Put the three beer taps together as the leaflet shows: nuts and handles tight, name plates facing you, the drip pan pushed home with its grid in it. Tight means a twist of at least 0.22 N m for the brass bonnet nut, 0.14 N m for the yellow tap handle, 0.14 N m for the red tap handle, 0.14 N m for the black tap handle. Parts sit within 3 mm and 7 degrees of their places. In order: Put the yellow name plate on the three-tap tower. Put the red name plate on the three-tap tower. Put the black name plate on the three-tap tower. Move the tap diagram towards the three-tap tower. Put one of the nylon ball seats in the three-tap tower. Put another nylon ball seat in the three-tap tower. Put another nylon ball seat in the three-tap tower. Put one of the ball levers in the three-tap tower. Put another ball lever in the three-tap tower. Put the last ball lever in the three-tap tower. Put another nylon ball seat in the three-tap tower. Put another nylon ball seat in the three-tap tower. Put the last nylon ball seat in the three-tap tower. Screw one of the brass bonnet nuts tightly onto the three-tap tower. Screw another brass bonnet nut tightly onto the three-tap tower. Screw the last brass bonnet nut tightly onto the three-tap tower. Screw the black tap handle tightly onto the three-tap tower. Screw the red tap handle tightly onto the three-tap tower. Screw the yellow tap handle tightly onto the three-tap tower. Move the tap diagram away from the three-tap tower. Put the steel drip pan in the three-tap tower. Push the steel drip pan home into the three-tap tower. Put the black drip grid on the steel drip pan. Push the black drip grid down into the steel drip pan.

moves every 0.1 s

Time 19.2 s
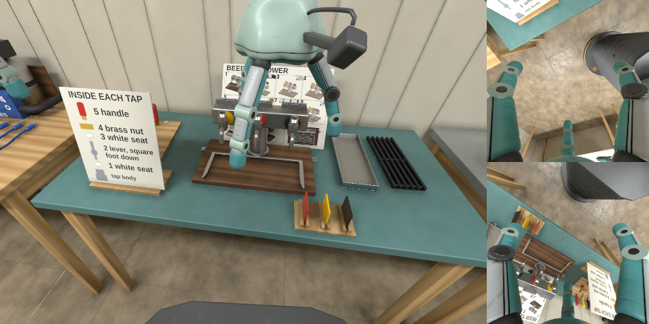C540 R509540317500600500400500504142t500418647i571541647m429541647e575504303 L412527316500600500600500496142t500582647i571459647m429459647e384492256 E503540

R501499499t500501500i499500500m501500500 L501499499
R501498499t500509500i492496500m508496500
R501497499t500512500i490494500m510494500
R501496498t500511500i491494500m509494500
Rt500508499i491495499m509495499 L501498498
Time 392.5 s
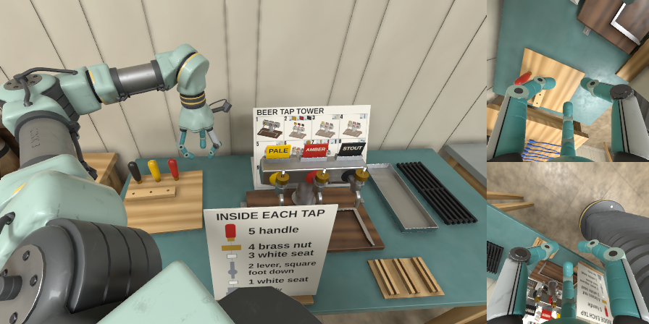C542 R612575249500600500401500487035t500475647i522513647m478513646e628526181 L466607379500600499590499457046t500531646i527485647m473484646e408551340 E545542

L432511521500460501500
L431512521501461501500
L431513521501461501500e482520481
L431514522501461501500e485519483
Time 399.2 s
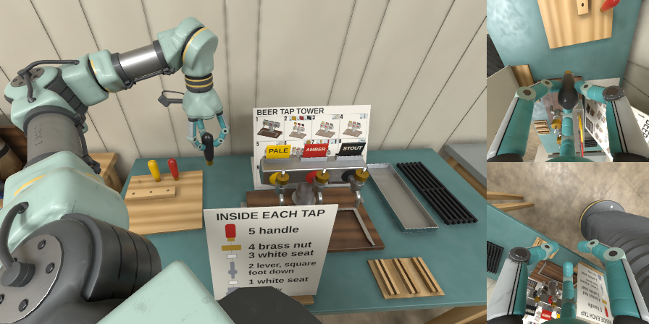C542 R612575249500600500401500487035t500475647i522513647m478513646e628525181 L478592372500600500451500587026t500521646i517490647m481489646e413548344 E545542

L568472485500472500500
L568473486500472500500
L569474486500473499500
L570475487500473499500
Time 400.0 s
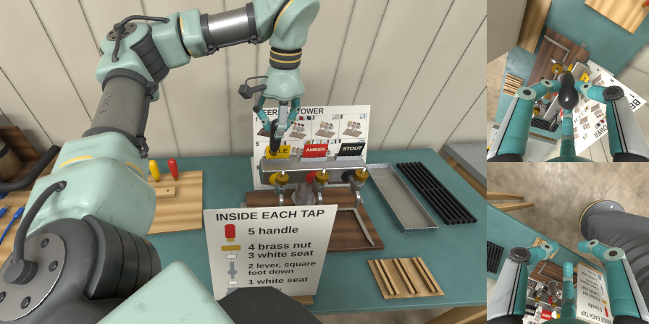C542 R612575249500600500401500487035t500475647i522513647m478513646e628525181 L522577365499600500410499543026t500521646i517490647m481489646e451534357 E545542

L571482490500473499500
L572485491501473499500
L572487492501472499500
L572489493501472499500
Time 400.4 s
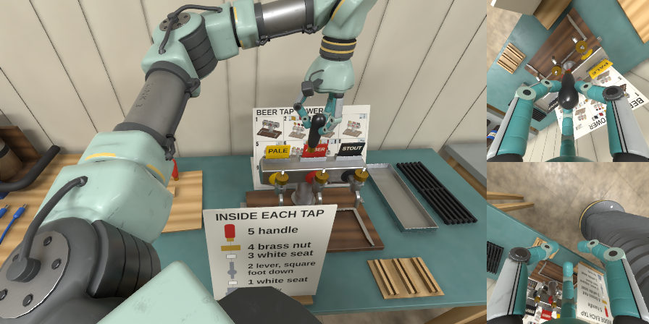C542 R612575249500600500401500487035t500475647i522513647m478513646e628526181 L545573363499600500401500515026t500521646i517490647m481489646e474531357 E545542

L572492494500472499500
L573496495500473499500
L572500496500475500500t500493497m510506495
L565503497501481500500
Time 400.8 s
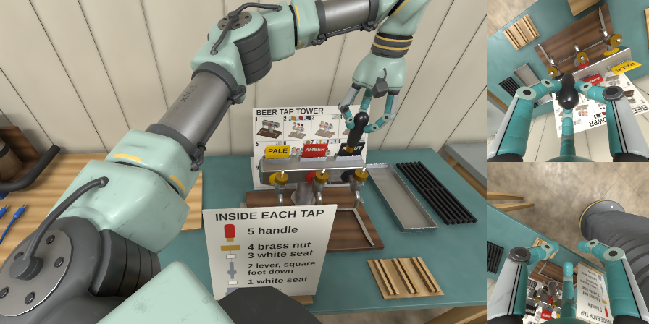C542 R611575249500600500401500487035t500475647i522513647m478513646e628526181 L568572362499600499401499486026t500521646i517490646m481489646e497529350 E545542

L555506498
L536512499501495499500
L519516500
L506513501
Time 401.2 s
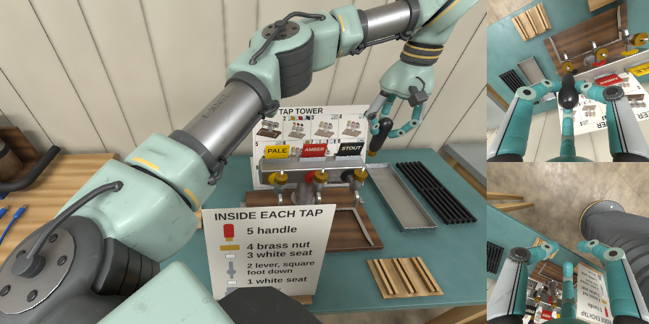C542 R611575249500600500401500487035t500475647i522513647m478513646e627526181 L580576362499600500402499479026t500521646i517490646m481489646e513531343 E545542

hold
L498502500
hold
hold
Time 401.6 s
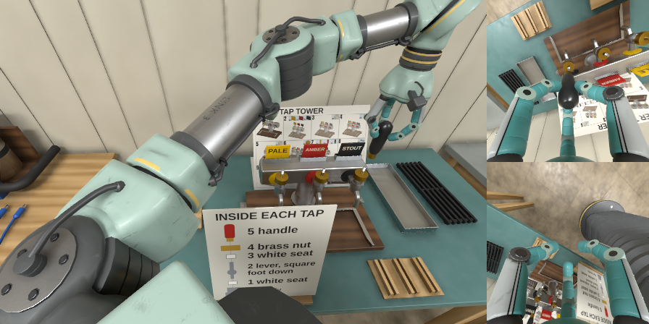C542 R611575249500600500401500487035t500475647i522513647m478513646e627525181 L581577362500600500402500479026t500521646i517490646m481489646e514532343 E545542

hold
hold
hold
L496500501
L495500501
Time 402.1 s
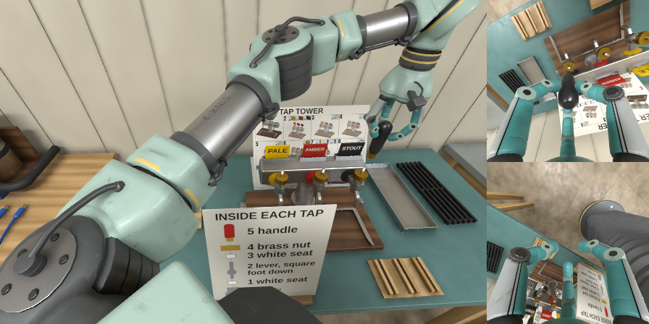C542 R611575249500600500401500487035t500475647i522513647m478513646e627526181 L580577362500600500402500479026t500521646i517490646m481489646e513532343 E545542

hold
hold
hold
L498508500
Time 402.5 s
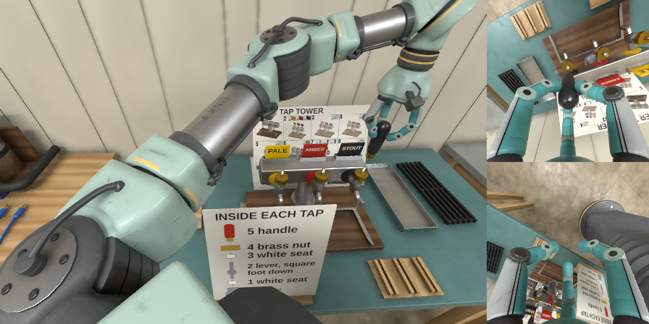C542 R611575249500600500401500487035t500475647i522513647m478513646e627526181 L580578362500600500402500479026t500521646i517490646m481489646e513533343 E545542

L498516500
L498521500
L498520500
L498517500t500495498i494504497m507503497
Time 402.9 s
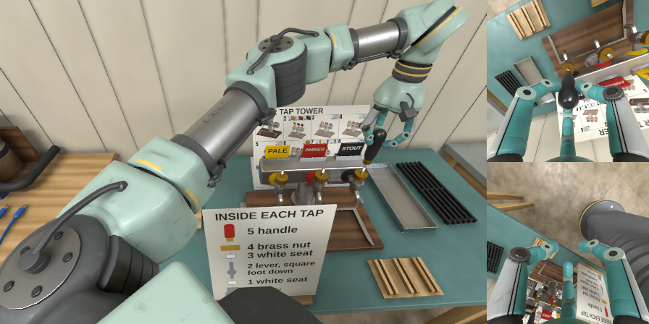C542 R611575249500600500401500487035t500475647i522513647m478513646e627526181 L580584362500600500402500479026t500521646i517490646m481489646e512536345 E545542

L498514499
L498509499
L498504499
hold
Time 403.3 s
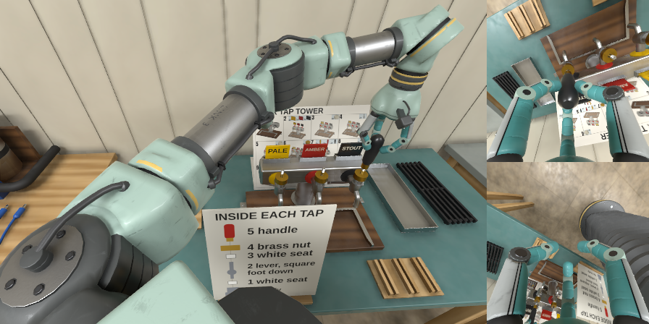C542 R611575249500600500401500487035t500475647i522513647m478513646e627526181 L580587362500600500402500479026t500521646i518490647m481488646e512539345 E545542

hold
hold
L498502499
L498505499500503500500
L498505500500522500500
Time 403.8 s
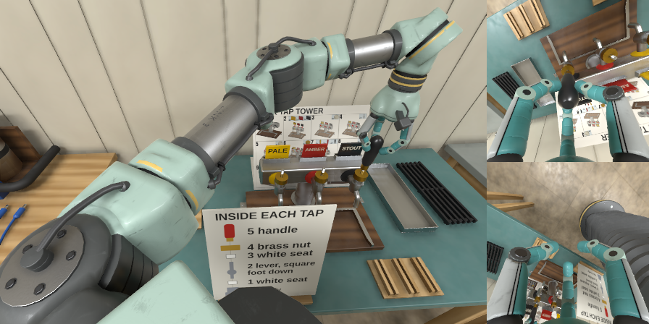C542 R611575249500600500401500487035t500475647i522513647m478513646e627526181 L580588362500600500402500480026t500521646i518490647m481488646e512539346 E545542

L498503500500543500500
L498500500500561500500
L498499500500569500500
L498499500500571500500
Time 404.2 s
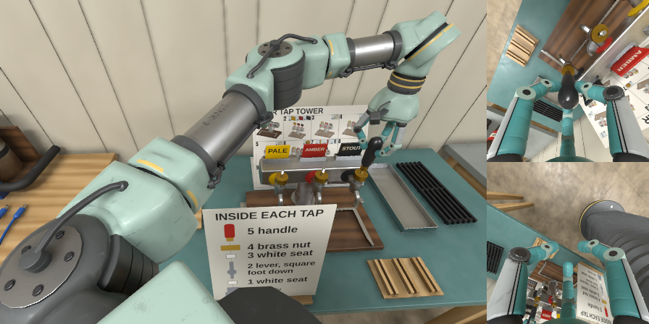C542 R611575249500600500401500487035t500475647i522513647m478513646e628526181 L580589363500600500409500541026t500521646i518490646m481489646e512538346 E545542

L498499500500572499500t500494498i492505497m508504497
L498499499500572499500t500493497i491506496m509505496
L498499499500573499500t500492497i490506496
L499499499500573500500
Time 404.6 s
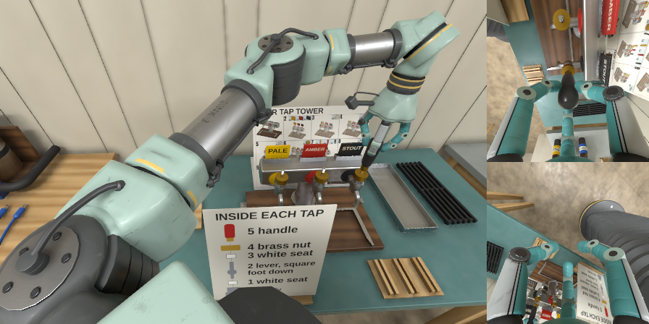C542 R611575249500600500401500487035t500475647i522513647m478513646e628526181 L580589363500600500455500590026t500521646i517490647m481489646e511536345 E545542

L499499499500573500500m510505496
L499499499500573500500
L499499499500573500500
L499499499500573500500
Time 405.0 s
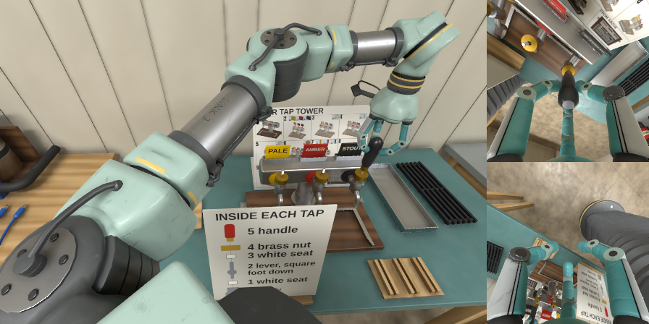C542 R611575249500600500401500487035t500475647i522513647m478513646e628526181 L580589363500600500542500591026t500521646i517490647m481489646e511534345 E545542

L499499499500572500500
L499499498500572499500
L499499498500572499500
L498499498500573499500
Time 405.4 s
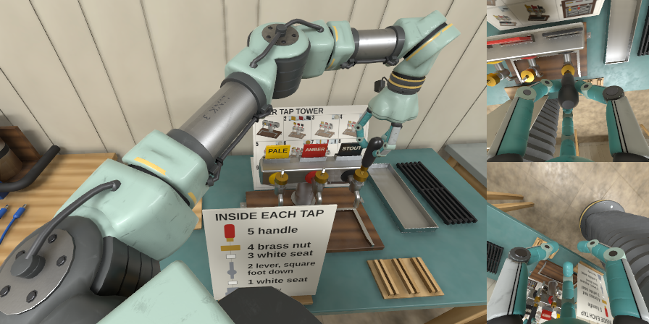C542 R611575249500600500401500487035t500475647i522513647m478513646e628526181 L580589363500600500590500544026t500521646i518490647m482489646e511532344 E545542

L498499498500573500500
L498498498500573500500
L498499498500573500500
L498499498500573500500
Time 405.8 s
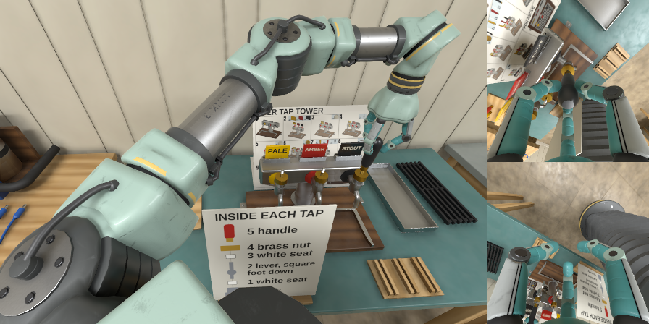C542 R611575249500600500401500487035t500475647i522513647m478513646e627526180 L580589363500600500591500458026t500521646i518490647m482489646e511530344 E545542

L498499498500573500500
L498498498500573500500
L498498498500573500500
L498498498500572500500
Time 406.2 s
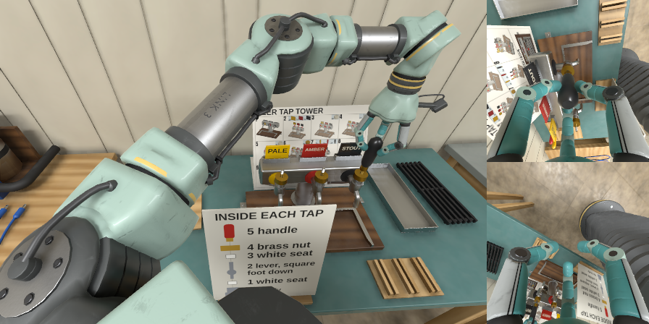C542 R611575249500600500401500487035t500475647i522513647m478513646e627525180 L580589362500600500534500406026t500521646i518490647m481489646e511529343 E545542

L497499499500572500500i489507495m509506496
L497498499500572500500
L497498499500569500500
L497498499500551500500
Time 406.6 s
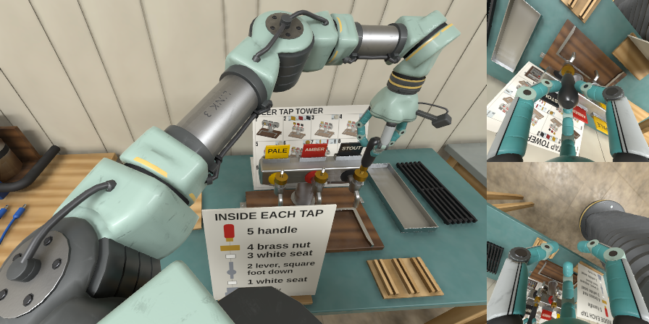C542 R611575249500600500401500487035t500475647i522513647m478513646e627525181 L580589362500600500459500409026t500521646i517490647m481489646e511528343 E545542

L497498499500530500500
hold
hold
hold
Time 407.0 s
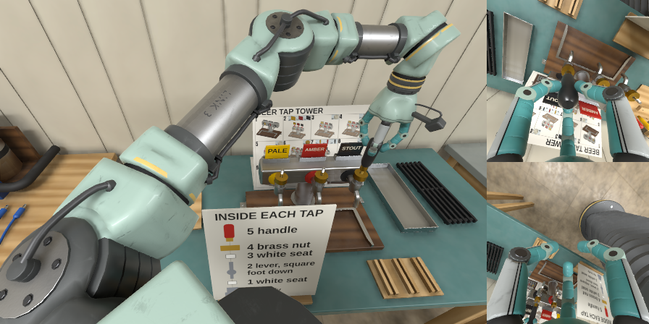C542 R611575249500600500401500487035t500475647i522513647m478513646e627525181 L580589362500600500444500417026t500521646i517490647m481489646e511528343 E545542

hold
L497499500500503500500t500496499i495503498m505503498
L497499500500502500500t500499500i499500500m501500500
L497499500500483500500t500501500i501499500m499499500
L497499500500460500500t500503500i502499500m498499500e505508500
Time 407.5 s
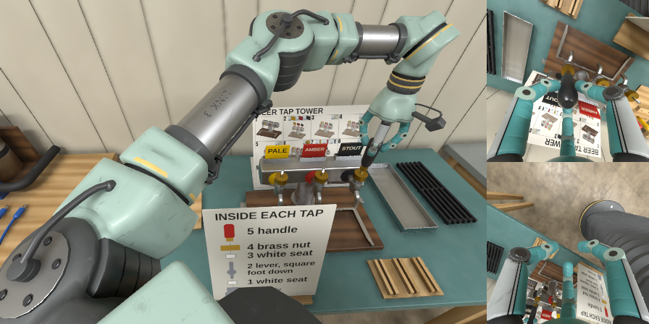C542 R611575249500600500401500487035t500475647i522513647m478513646e627526181 L580589363500600500449500414029t500522647i519489648m480488647e511528343 E545542

L497499500500441500500t500504500i503499500m496499500
L498499500500432500500m497499500
L498499500500429500500m499500500
L498499499500428500500i503498500
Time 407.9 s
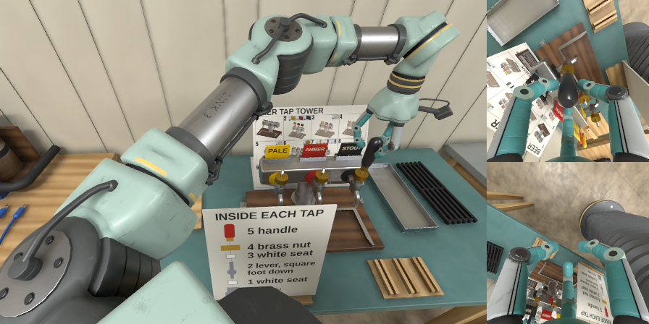C542 R611575249500600500401500487035t500475647i522513647m478513646e627525181 L580589363500600500518500402035t500525647i521488648m477487647e511530343 E545542

L498499499500428500500i502498499
L498499499500428500500t500501500i501499499m500499500
L498499499500428500500
L498499499500428500500
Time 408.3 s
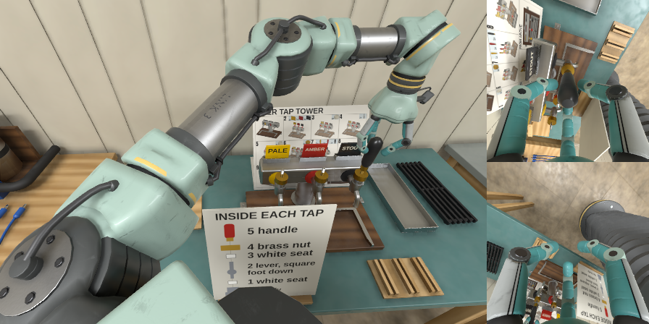C542 R611575249500600500401500487035t500475647i522513647m478513646e627525181 L580589363500600500582500443036t500526647i523487647m478487647e511530344 E545542

L498499499500428500500
L498499499500428500500
L498499500501428500500
L498499500500428500500
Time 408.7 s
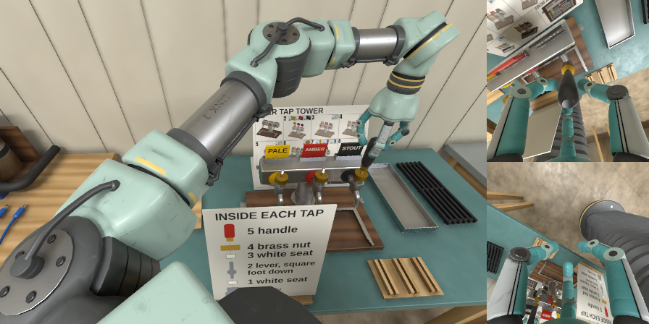C542 R611575249500600500401500487035t500475647i522513647m478513646e627525181 L580589363500600500598500518036t500526647i523487647m478486647e511531344 E545542

L498499499500428500500
L498498499500428500500
L498499499500428500500e504509500
L498499500500428500500
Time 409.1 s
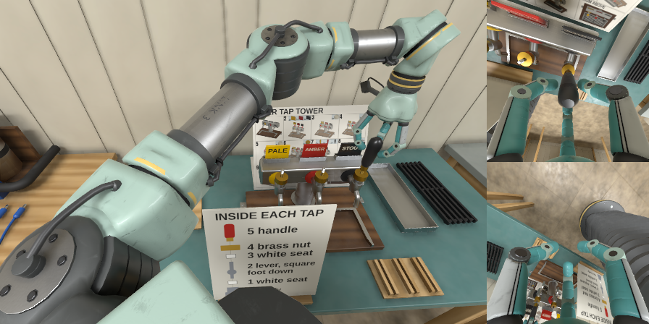C542 R611575249500600500401500487035t500475647i522513647m478513646e627525181 L580589363500600500557500582036t500526647i523487647m478486647e511532344 E545542

L498499500500428500500
L498499500500428500500
L498499499500428500500
L498499499500428500500
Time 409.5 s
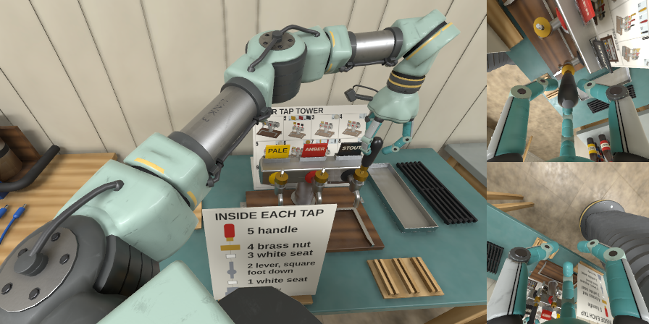C542 R611575249500600500401500487035t500475647i522513647m478513646e627525181 L580589363500600500483500599036t500526647i523487647m478486647e511534345 E545542

L498499499500428500500
L498499499500428500500
L498499499500428500500
L498499499500428500500t500496500i496502500m503503500
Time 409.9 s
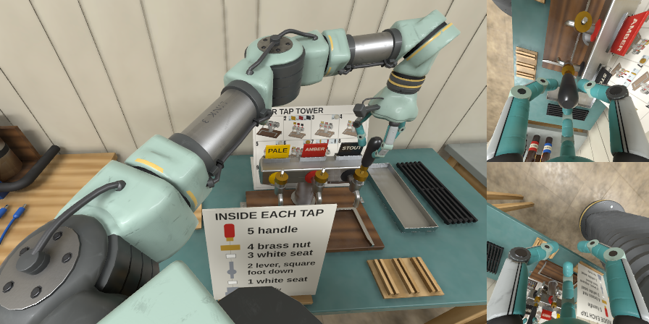C542 R611575249500600500401500487035t500475647i522513647m478513646e627525181 L580589363500600500418500558036t500526647i523487647m478486647e511536345 E545542

L498499500500428500500t500495500m504503500e506510499
L498499500500428500500t500495500i496503500m504503500
L498499500500428500500t500495500i496503500m504503500
L498499499500435500500t500499500i496503500m501500500
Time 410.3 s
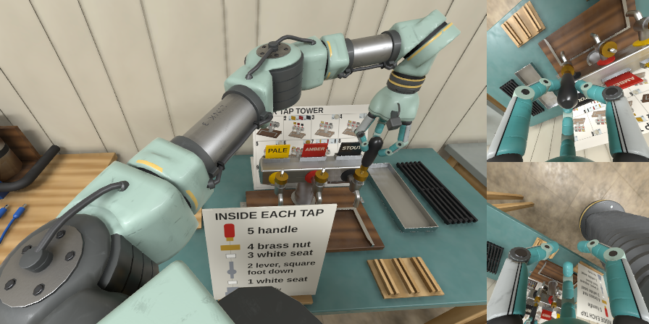C542 R611575249500600500401500487035t500475647i522513647m478513646e627525181 L580589363500600500400500493028t500522647i520489647m481489647e511539346 E545542

L498499499500473500500t500497499i495501498m504503498
L498499499500516500500t500494497i491503496m508505496
L498499500500552500500t500491496i489504494m511508494
L498498500500569500500
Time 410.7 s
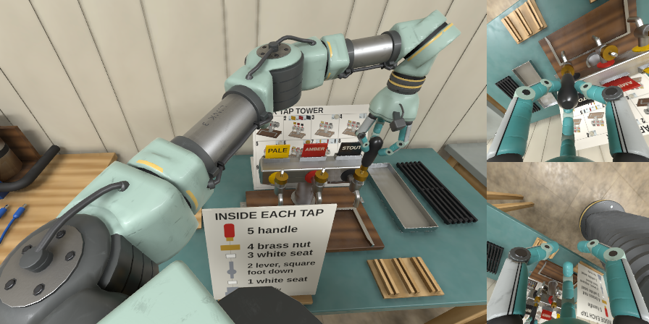C542 R611575249500600500401500487035t500475647i522513647m478513646e627525181 L580589363500600500400500495026t500520646i518490646m481490646e511539346 E545542

L498498500500575500500t500494497i492504496m510505496
L498498500500576500500t500493497i491505496m511505495
L498498499500576500500
L498498499500576500500
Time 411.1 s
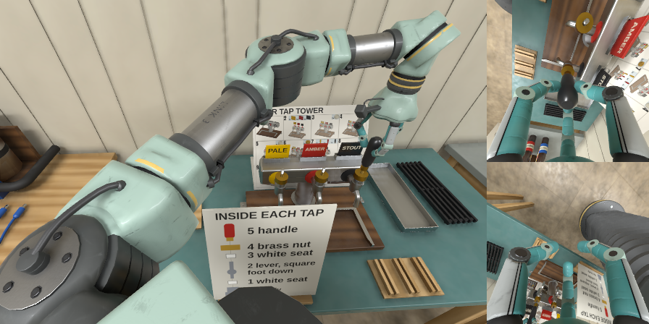C542 R611575249500600500401500487035t500475647i522513647m478513646e627525181 L580589363500600500429500570026t500520646i518490646m481490646e511536345 E545542

L498498499500577500500
L498498499500577500500
L498498499499577500500
L498498499499576500500
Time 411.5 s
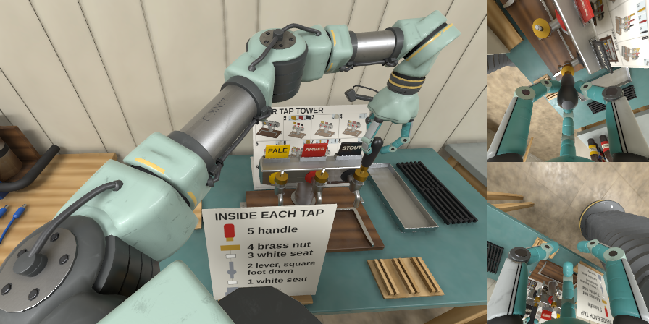C542 R611575249500600500401500487035t500475647i522513647m478513646e627525181 L580589363500600500504500600026t500520646i518490646m481490646e511534345 E545542

L498498499499576500500
L498498499500577499500
L498498498500577499500
L498498498500577499500
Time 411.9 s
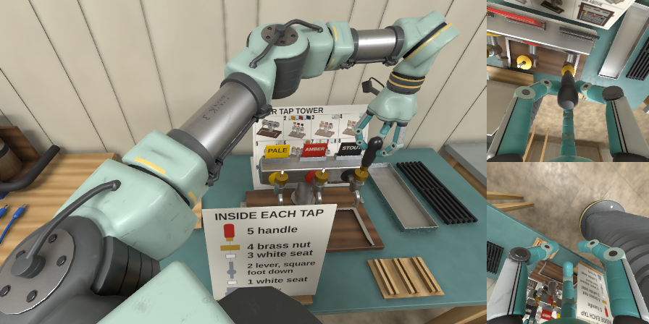C542 R611575249500600500401500487035t500475647i522513647m478513646e627525180 L580589363500600500577500564026t500521646i518490646m481490646e511532344 E545542

L498498498500577500500
L498498499500577500500
L498498499500576500500
L497498499500576500500
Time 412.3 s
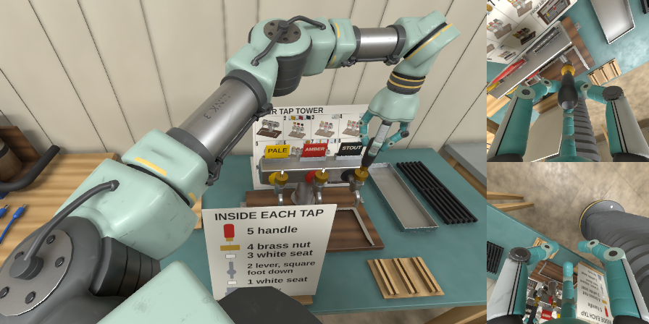C542 R611575249500600500401500487035t500475647i522513647m478513646e627525180 L580589363500600500599500487026t500521646i518490646m481490646e511531344 E545542

L497498499500576500500
L497498499500577500500
L497498499500577500500
L497498499500577499500
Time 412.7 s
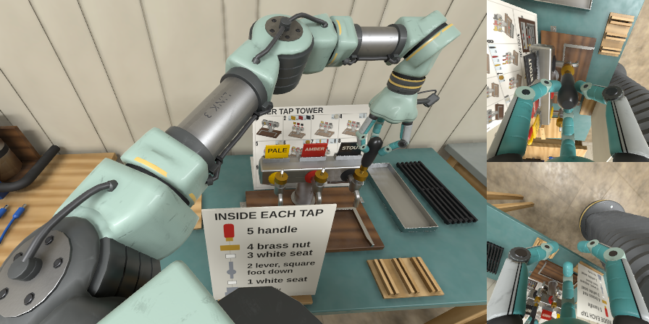C542 R611575249500600500401500487035t500475647i522513647m478513646e627525181 L580589363500600500565500424026t500521646i518490646m481490646e511529343 E545542

L497498499500577499500
L497498499500576500500
L497498499500576500500
L498498500500573500500
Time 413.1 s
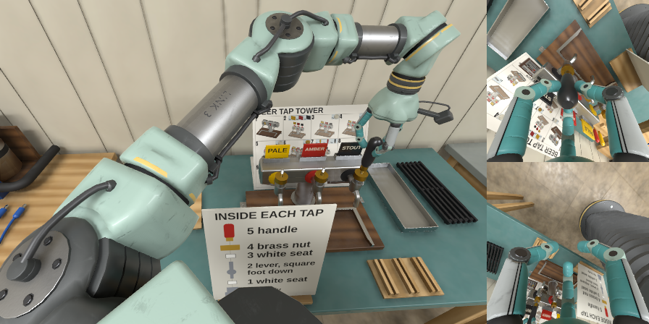C542 R611575249500600500401500487035t500475647i522513647m478513646e627525181 L580589362500600500478500402026t500521646i518490646m481490646e511528343 E545542

L497498500500554500500
hold
Lt500494497i492504496m510503496
L498498500500504500500t500495498i493503497m508502497
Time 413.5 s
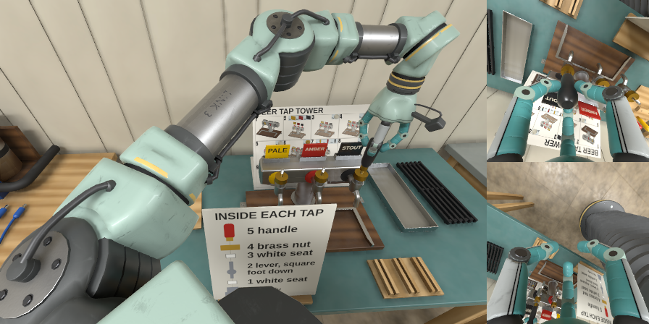C542 R611575249500600500401500487035t500475647i522513647m478513646e627525181 L580589363500600500444500417026t500520646i518490646m481489646e511528343 E545542

hold
hold
Lm508503497
L498498500500501500500t500497499i496501499m504502499
L497498500500504500500t500499500i499500500m501500500
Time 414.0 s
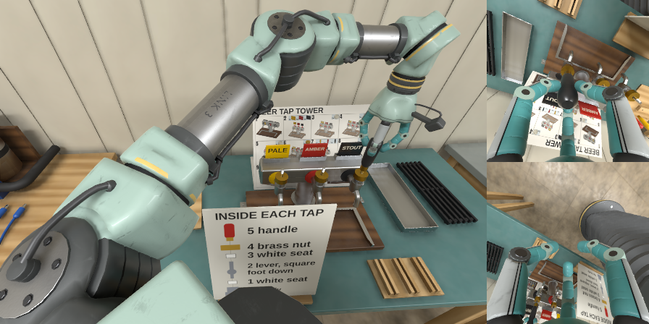C542 R611575249500600500401500487035t500475647i522513647m478513646e627525181 L580589363500600500443500418026t500521646i518490646m481489647e511528343 E545542

L497498500500494500500t500502500i501499500m499499500
L497499500500472500500t500503500i502499500m498498500e502508501
L498499499500450500500t500504499i503498499m497498499
L498500499500436500500
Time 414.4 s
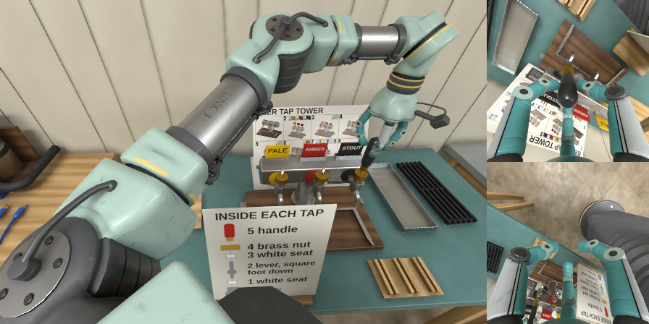C542 R611575249500600500401500487035t500475647i522513647m478513646e627525181 L580589363500600500470500404033t500525646i521488646m479487646e511529343 E545542

L498499499500430500500t500502500m498499500
L498499499500428500500i501499500
L498499499500428500500
L498499499500428500500
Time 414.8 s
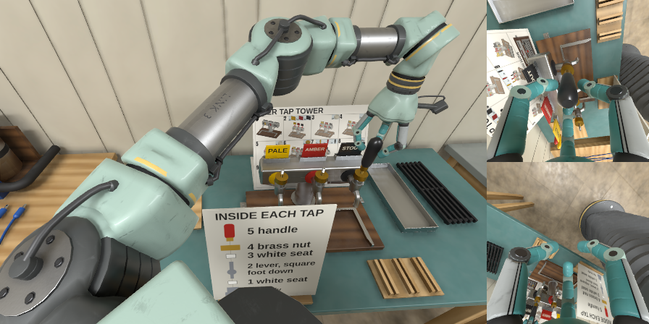C542 R611575249500600500401500487035t500475647i522513647m478513646e627525181 L580589363500600500546500411036t500526646i522487646m477487646e511530344 E545542

L498499499501428500500
L498499499501428500500
L498499499500428500500
L498499499500428500500
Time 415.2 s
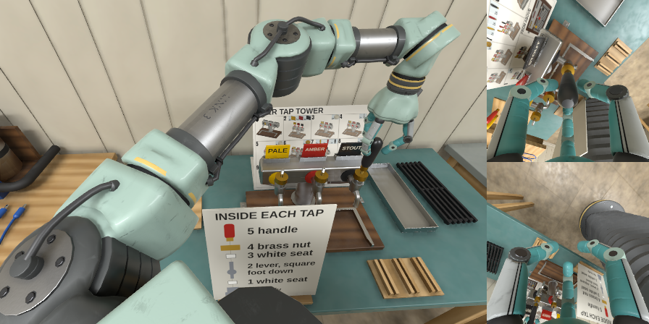C542 R611575249500600500401500487035t500475647i522513647m478513646e627525181 L580589363500600500595500469036t500526646i522487646m477487647e511531344 E545542

L498499500500428500500
L498499500500428500500
L498499500500428500500
L498499499500428500500
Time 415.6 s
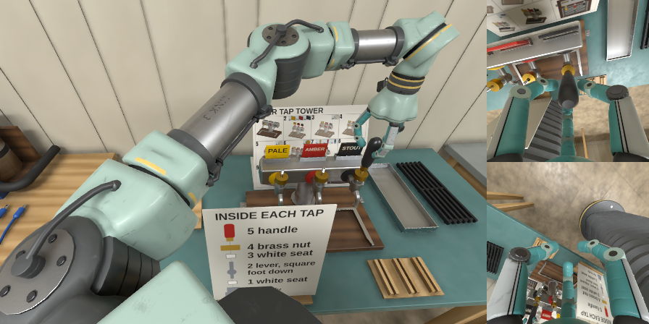C542 R611575249500600500401500487035t500475647i522513647m478513646e627525181 L580589363500600500589500545036t500526646i522487646m477487647e511532344 E545542

L498499499500428500500
L498499499501428500500
L498499499501428500500
L498499499500428500500
